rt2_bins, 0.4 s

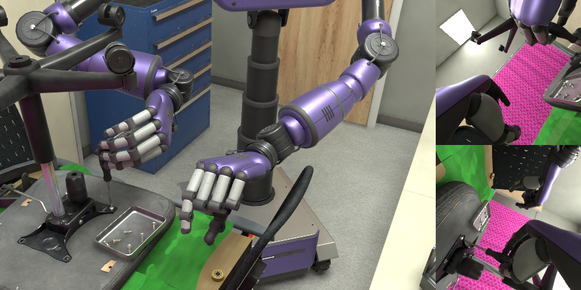R 539 -653 916, 23 -95 -22, 97 22 6, 26, tips 26 55 218, 38 106 219, 7 108 219, -21 102 213, -48 106 191. L 812 -475 846, 55 -51 -66, -27 64 -72, 45, tips 27 -33 218, 27 -132 220, 11 -76 130, -17 -70 116, -37 -68 104. Camera 1647 -705 1605, -81 26 -52, 29 96 2

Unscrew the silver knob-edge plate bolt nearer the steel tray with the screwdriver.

0 128 128 126 128 129 123 239 129 128 129 128 128 128 128 128 128 128 128 128 128 128 128 128 128 128 128 128 128 187 128 128 128 128 128 128 128 128 128 128 128 128 128 128 128
